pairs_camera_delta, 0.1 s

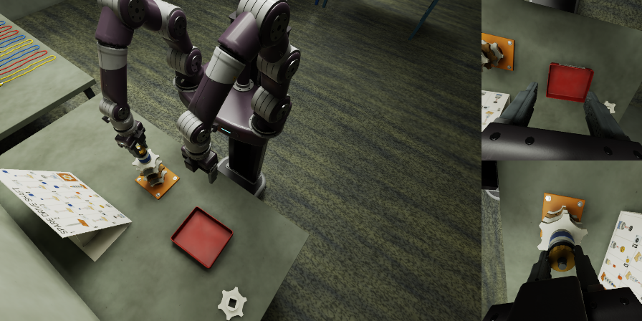R -386 -40 875, -4 52 85, -29 81 -51, 37. L -121 37 731, -5 52 85, 82 51 -26, 71. Base. Camera 1001, 4 -52 -85

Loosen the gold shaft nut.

R: position x=+0 y=-2 z=-2 rotation rx=+1.2 ry=-14.0 rz=-23.1 grip=-10 | L: position x=+0 y=+0 z=+0
